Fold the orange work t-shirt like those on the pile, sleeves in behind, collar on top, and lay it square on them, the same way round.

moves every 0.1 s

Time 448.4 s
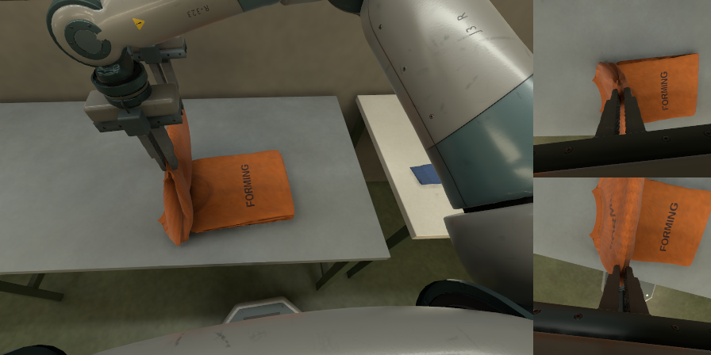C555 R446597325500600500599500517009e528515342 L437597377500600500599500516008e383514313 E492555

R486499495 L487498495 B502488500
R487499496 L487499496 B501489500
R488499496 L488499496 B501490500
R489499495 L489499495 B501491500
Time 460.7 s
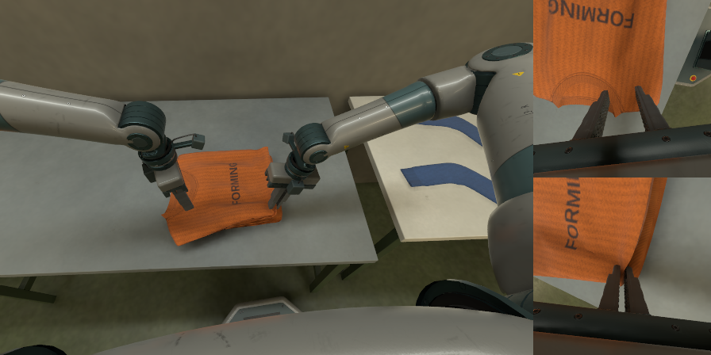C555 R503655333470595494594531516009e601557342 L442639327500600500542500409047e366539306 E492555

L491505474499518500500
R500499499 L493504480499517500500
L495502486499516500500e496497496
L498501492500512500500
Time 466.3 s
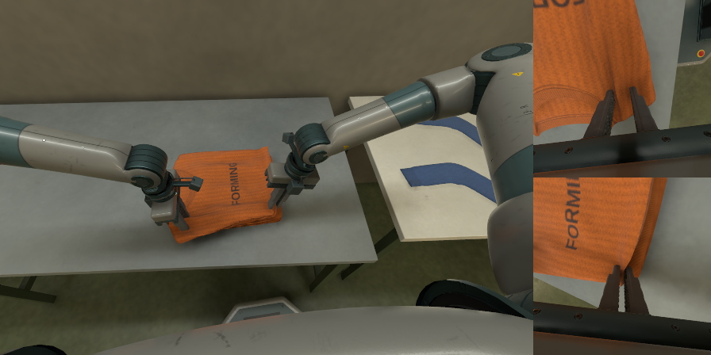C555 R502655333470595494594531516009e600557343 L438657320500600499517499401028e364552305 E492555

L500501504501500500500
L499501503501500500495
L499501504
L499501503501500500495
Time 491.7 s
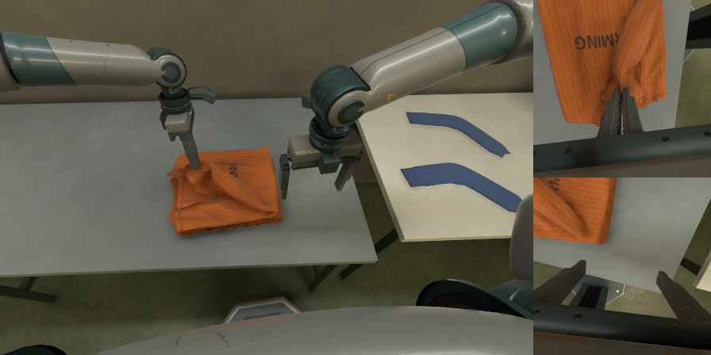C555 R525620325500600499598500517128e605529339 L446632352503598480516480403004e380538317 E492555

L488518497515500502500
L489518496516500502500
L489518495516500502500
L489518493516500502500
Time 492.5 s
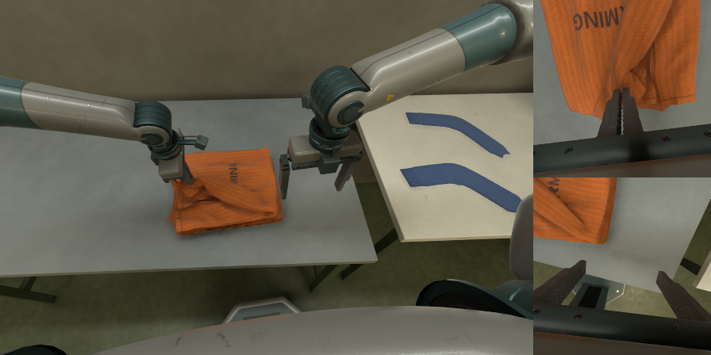C555 R525621325500600499599500517128e605529339 L438646348497598517516518403004e370541310 E492555

L494513483515500502500
L495510482512500502500
L496509479508500501500
L497508478
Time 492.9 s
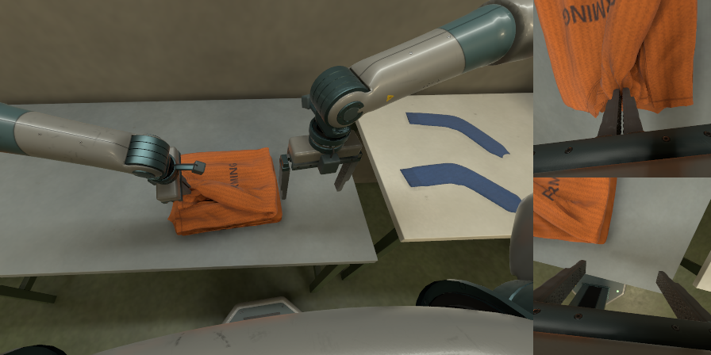C555 R525621325500600499599500517128e605530339 L437650342495595530516531406004e366547307 E492555

L498508476
L499507475
L500506475e498507498
L500505476
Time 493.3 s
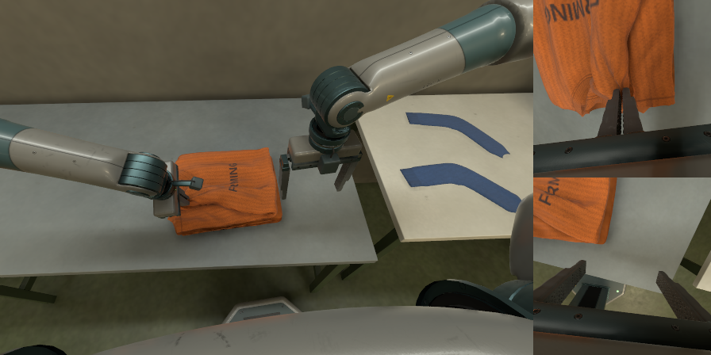C555 R525621325500600499599500517128e605530339 L436652334495595531516531406004e364551305 E492555

L501505477
L502505477
L502504478
L502503480
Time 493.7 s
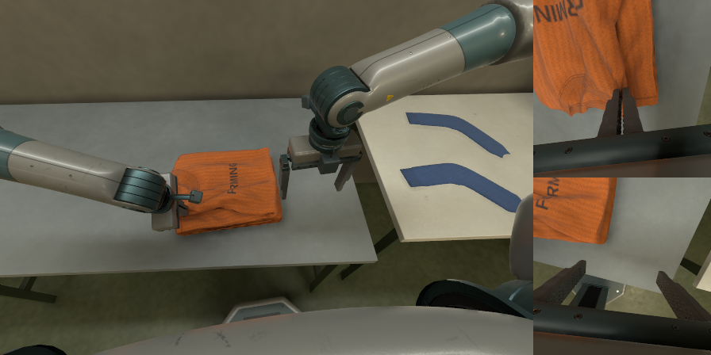C555 R525621325500600499599500517128e605530339 L437654326495595531516531406004e364554305 E492555

L501502484
L501502487
L501501490
L501500492
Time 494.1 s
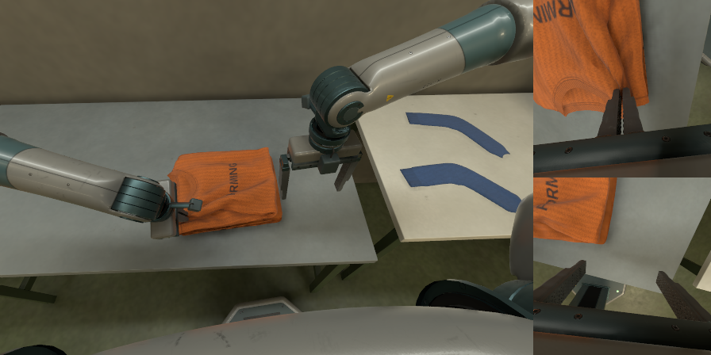C555 R525621325500600499599500517128e605530339 L437654322495595531516531406004e363556304 E492555

hold
L500500497
hold
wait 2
L500500498498500500510
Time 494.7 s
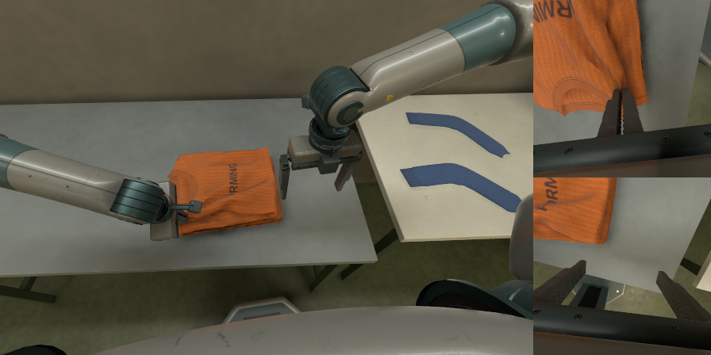C555 R525621325500600499599500517128e605530339 L437655322495595531516531406004e363556304 E492555

L501499498496500500513
L501499497495500500500
L501499496495500500521
L501500494495500499500
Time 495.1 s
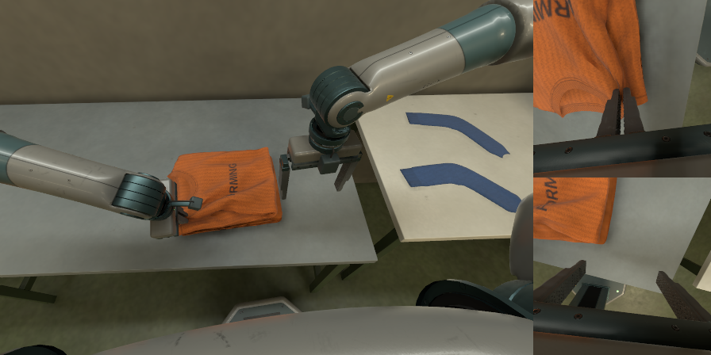C555 R525621325500600499599500517128e605530339 L437655321495596526516527405019e363555305 E492555

L501500493495500499515
L500498492494500499500
L501497491492501499508
L501495491491500499500e502487502
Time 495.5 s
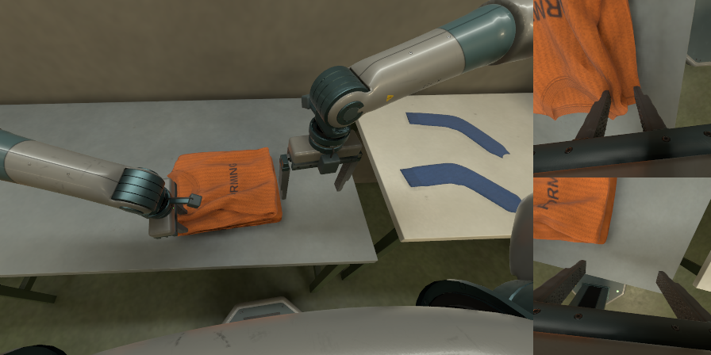C555 R525621325500600499598500517128e605530339 L438654319497598519516520403042e363553304 E492555

L502493492491500499500e502485503
L502489494492500499500e501484501
Re500500500 L502485497493500499504e500482500
L502480499494500499500
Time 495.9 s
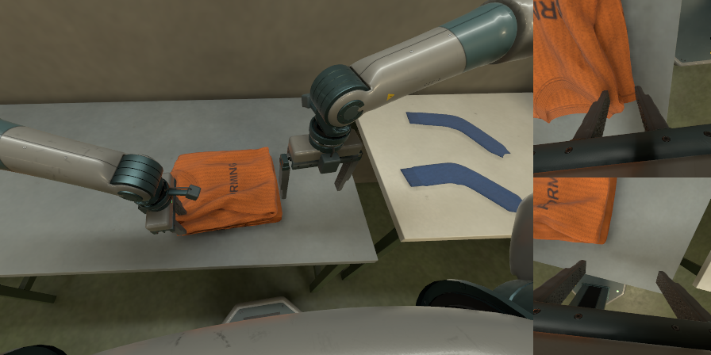C555 R525620325500600499599500517128e605529339 L438651317498599510516510402046e363547305 E492555

L502477500494500499500
L502477501495500499500
L503479501495500499503
L506483503496500499500
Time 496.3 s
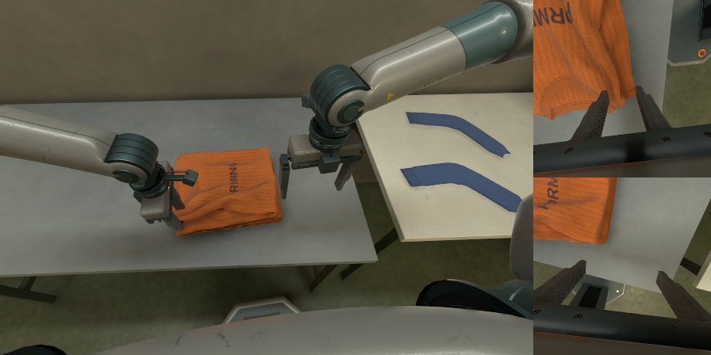C555 R525620325500600499599500517128e605529339 L439644317499600504516504401049e363540304 E492555

L511487505
L518489510
L524490514
L529491518
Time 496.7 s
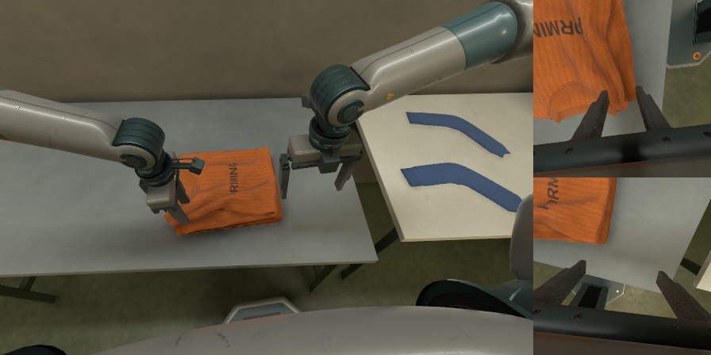C555 R525620325500600499598500517128e605529339 L444640321500600501516501401049e368538308 E492555

L533491520499500500500e533493525
L535493521e534494525
L536493521500500500503e535495524
L533494519500500500500
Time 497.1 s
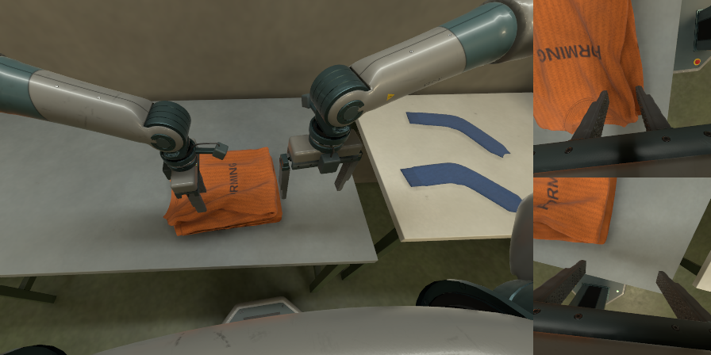C555 R525620325500600499599500517128e605529339 L455637328500600500516500401052e379536316 E492555

L529495516
L522496513
L516497509
L509498505
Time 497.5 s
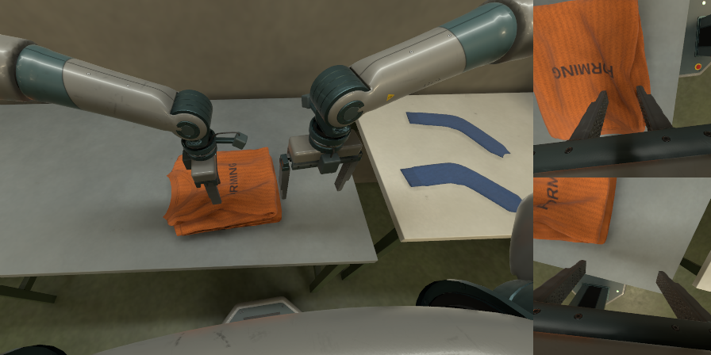C555 R525620325500600499598500517128e605529339 L463636333499600500516500401052e387535321 E492555

hold
hold
hold
L500502498500500500495
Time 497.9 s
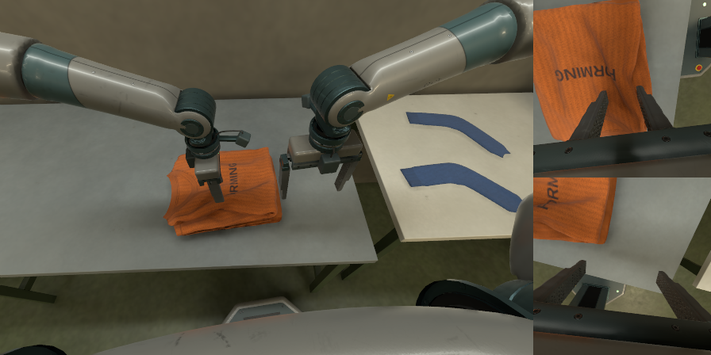C555 R525620325500600499598500517128e605529339 L465636334500600500516500401052e388535322 E492555

L500506498500500500479
L500512498
L500518499500500499479
L500524499
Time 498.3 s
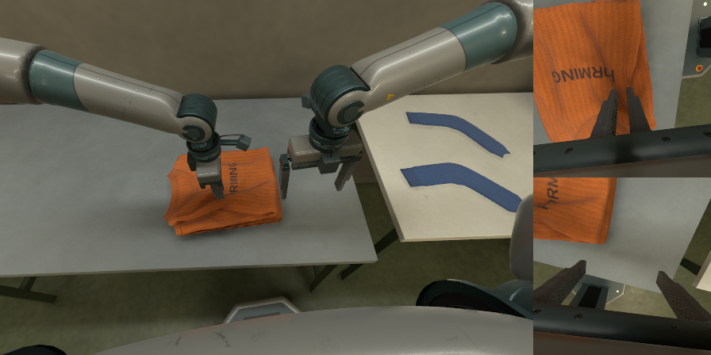C555 R525620325500600499599500517128e605529339 L465639334500600500516500401010e388538322 E492555

L500528498
L501528498e506520504
L501525498e507515504
L501519498500500500497e505512503
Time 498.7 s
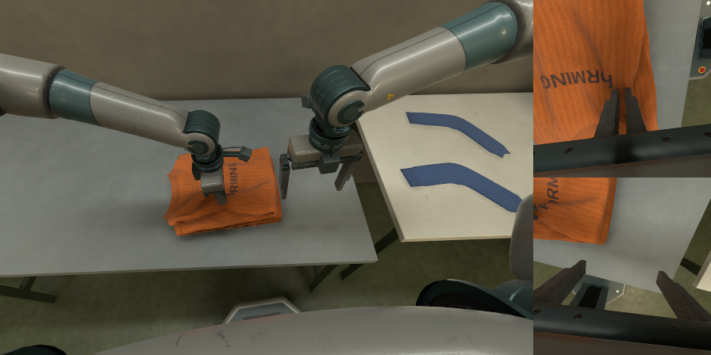C555 R525620325500600499599500517128e605529339 L465649333500600499516499401010e389544323 E492555

L500512499
L500506499500500500505
hold
hold
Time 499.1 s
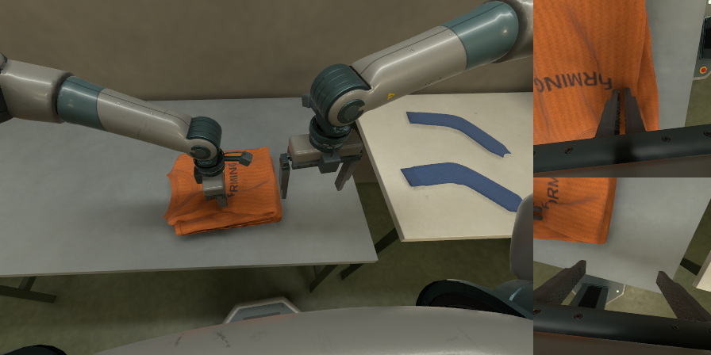C555 R525620325500600499598500517128e605529339 L465652333500600499516499401008e390546324 E492555

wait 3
L500501499
L499502499
L499504499
L499505499501500500500
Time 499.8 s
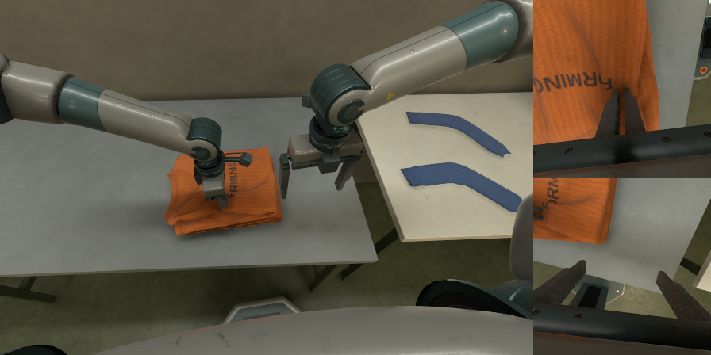C555 R525620325500600499599500517128e605529339 L465653333500600499516499401008e390547324 E492555

L500507498
L500507498
L500507498
L500507499
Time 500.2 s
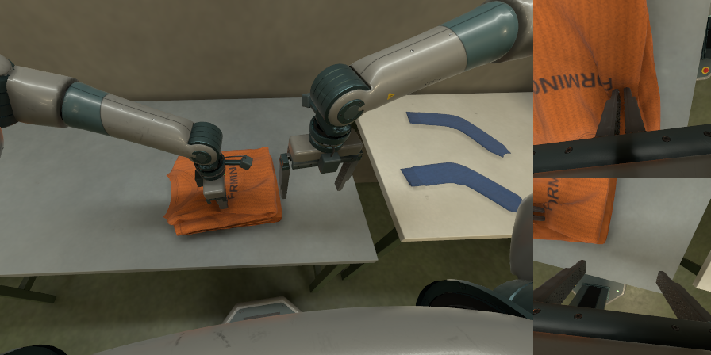C555 R525620325500600499599500517128e605529339 L465655333500600500516500401008e390549324 E492555

L500507499
L500498499
hold
hold
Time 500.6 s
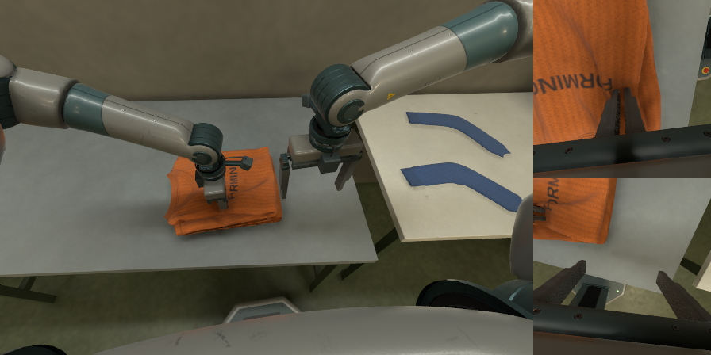C555 R525620325500600499599500517128e605529339 L465655333500600500516500401008e390549324 E492555

hold
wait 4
L500500498
L500500496
L501500494
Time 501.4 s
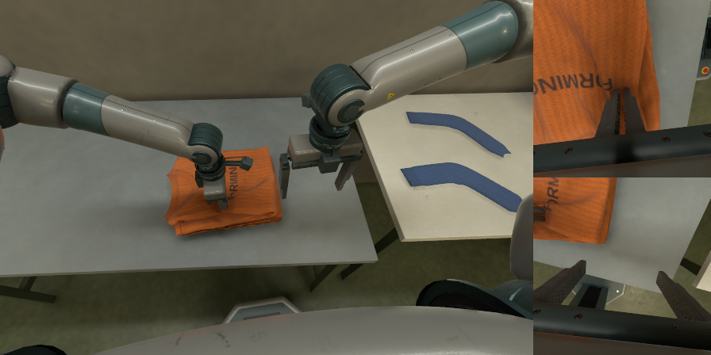C555 R525620325500600499599500517128e605529339 L465655333500600500516500401008e390549324 E492555

L501500492
L502501491500499500500
L502501491
L502501490
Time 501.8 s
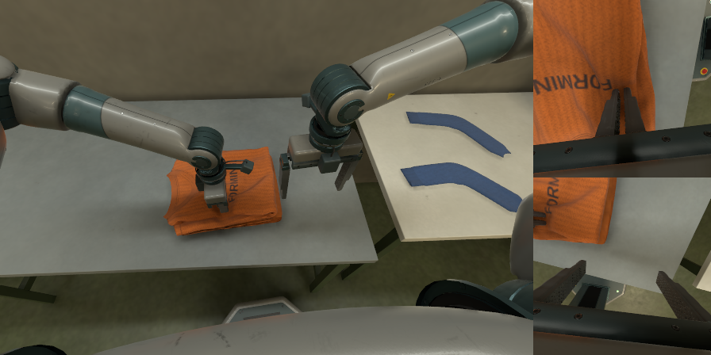C555 R525620325500600499599500517128e605529339 L466655331500600500517500401008e391549324 E492555

L502500490
L502501490
L502501491
L501501492
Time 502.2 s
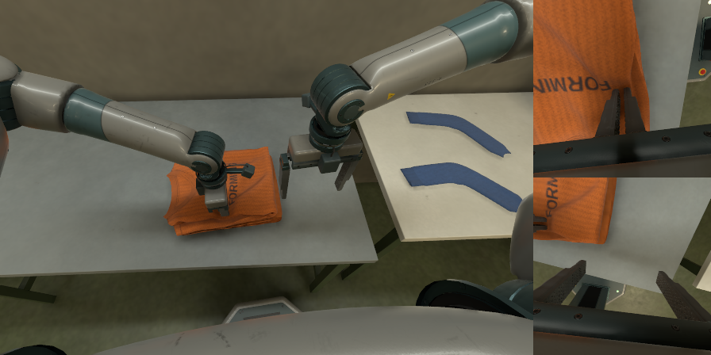C555 R525620325500600499599500517128e605529339 L466656328500600500517500401008e391550324 E492555

L501500493
hold
hold
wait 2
L500497498
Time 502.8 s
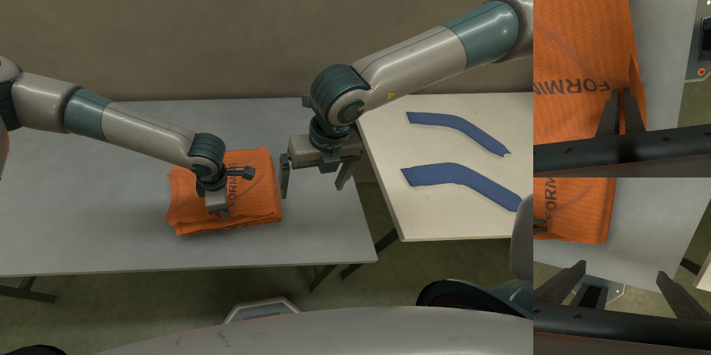C555 R525620325500600499599500517128e605529339 L467656326500600500517500401008e391550324 E492555

L500494498500500500505
L499488498
L499483498
L499479499500501500497
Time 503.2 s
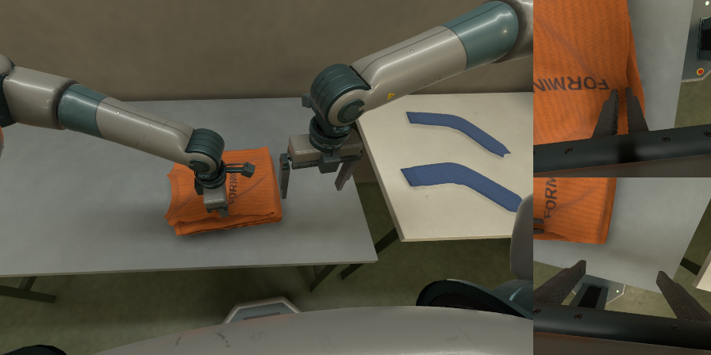C555 R525620325500600499599500517128e605529339 L467652326500600500517500401013e390548324 E492555

L499477498500501500512
L495476499e493480496
L489474499500500500517
L479472499
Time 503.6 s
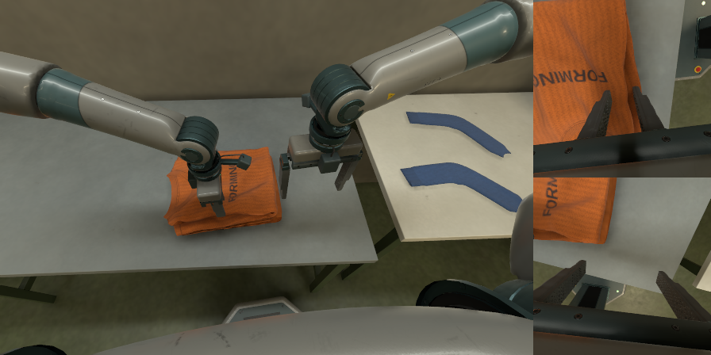C555 R525620325500600499599500517128e605529339 L464643326500600500516500401039e388542323 E492555

L471470500500500500514
L461469501
L455469500499500500514
L451469501
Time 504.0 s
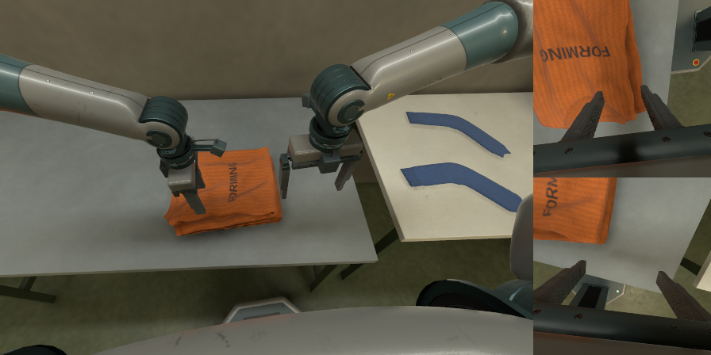C555 R525620325500600499599500517128e605529339 L451633326500600500516500401067e376534314 E492555

L450470500500500500513e457479460
L451473500
L453476500500500500508
L455479500
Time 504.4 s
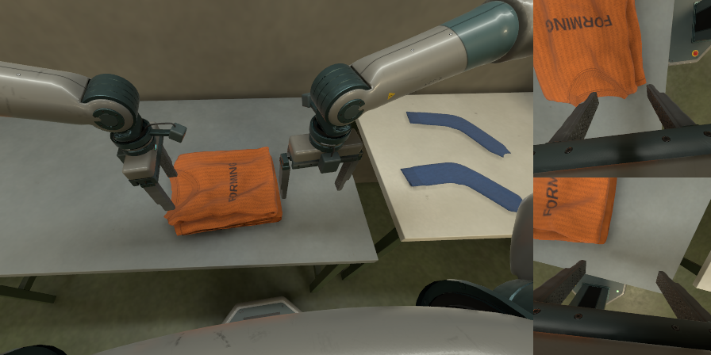C555 R525620325500600499599500517128e605529339 L437625327501600500516500401088e362528300 E492555

L455481501500500501508
L455483501
L453484501500500501508
L452485500e476498462
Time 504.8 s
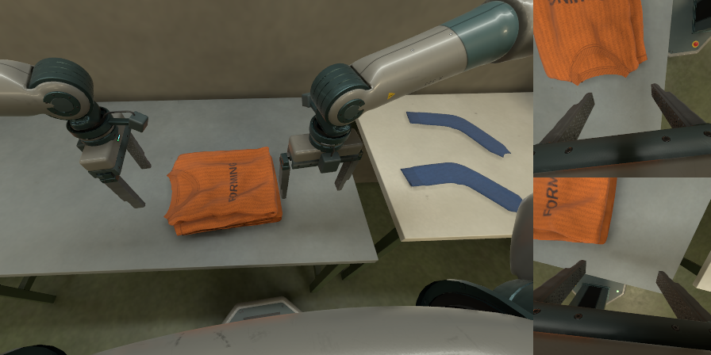C555 R525620325500600499599500517128e605529339 L421619327501600500516500401104e351527286 E492555

L452485500500500500508
L454486501
L457488501500499501508
L462490500
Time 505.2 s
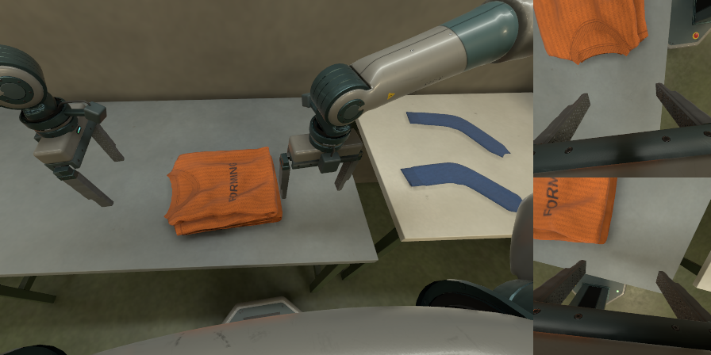C555 R525620325500600499599500517128e606529339 L404614328501600500516500401120e343528273 E492555

L467491500500500501508
L476493500
L484495500
L491497499
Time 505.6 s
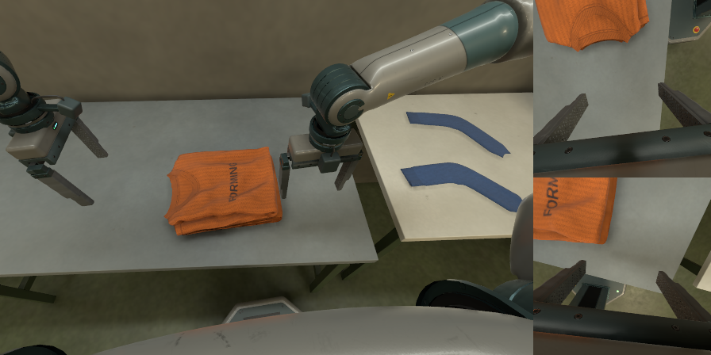C555 R525620325500600499599500517128e606529339 L396612328501600500516500401128e340529266 E492555

hold
L500498500
hold
hold
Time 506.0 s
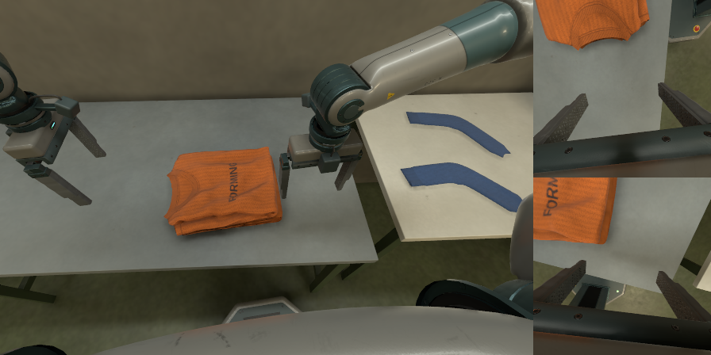C555 R525620325500600499599500517128e605529339 L395612328500600500516500401128e340529265 E492555

L501499499
hold
hold
hold
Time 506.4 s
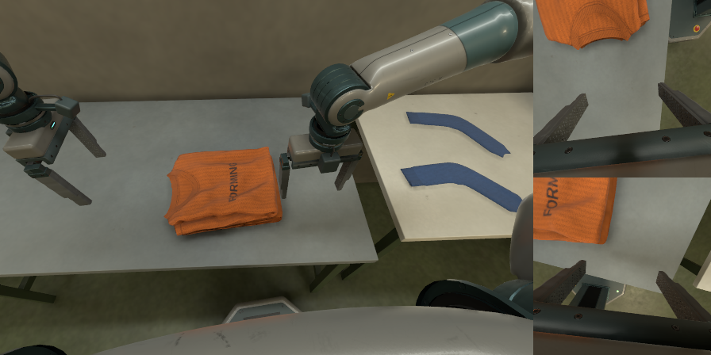C555 R525620325500600499599500517128e605529339 L395612328500600500516500401128e340529265 E492555

hold
hold
hold
hold
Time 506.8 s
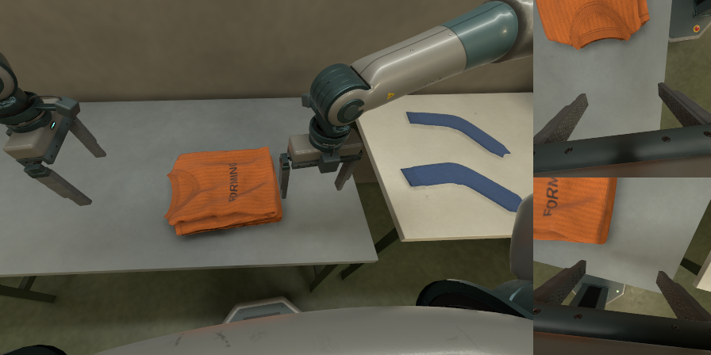C555 R525620325500600499598500517128e605529339 L395612328500600500516500401128e340529265 E492555

done
